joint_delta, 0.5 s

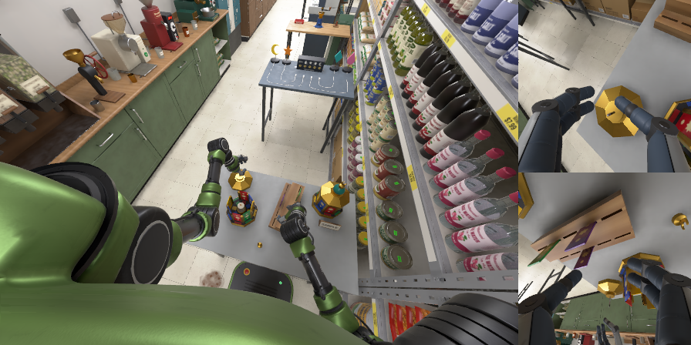R joints -39 -18 115 -42 -62 -95, 416 -28 197, 31 27 -91, -86 50 -15, 62, tips 0 -40 145, 12 39 147, -12 39 147. L joints 14 17 79 27 -107 6, 623 261 197, 55 -23 -81, -79 -45 -41, 27, tips 0 23 146, 12 -22 147, -12 -21 147. Torso joints 813. Base. Camera 101 20 1006, 52 15 -84, 27 -96 0

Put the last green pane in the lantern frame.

R523371574349481692501t500501500i500500500m500500500 L268569426196445301501t500500500i500500500m500500500 B500500500
